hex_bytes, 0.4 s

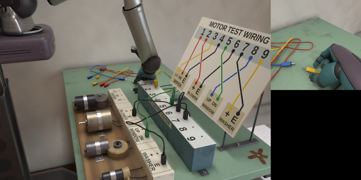R 13 468 1092, -52 78 36, 57 0 82, 8, tips 15 30 124, 15 64 126, 7 44 74, -10 40 66, -21 39 60. Base. Camera 489, 0 43 90, 100 0 0

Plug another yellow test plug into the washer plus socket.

7C47F58628007F6812E8D800800800800800800800800800800800800800800800800800800
